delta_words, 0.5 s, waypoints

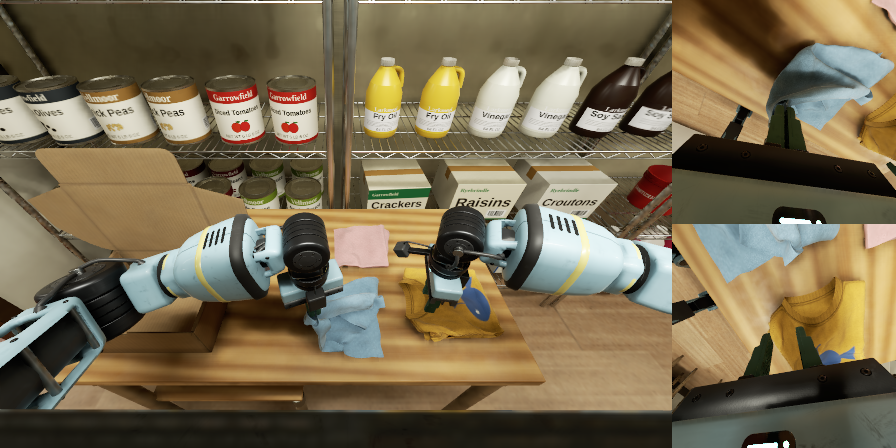R 206 515 297, 0 100 1, 16 -1 99, 33. L -46 504 267, 0 100 0, 94 -1 34, 2. Base. Head 0 44. Camera 1439, 0 69 72, 100 0 0

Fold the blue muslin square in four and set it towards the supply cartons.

R left 22 down 6 near 12 tipaway 0 L left 31 down 9 near 1 tipnear 1 ccw 21 open 1 B500500500 E500497
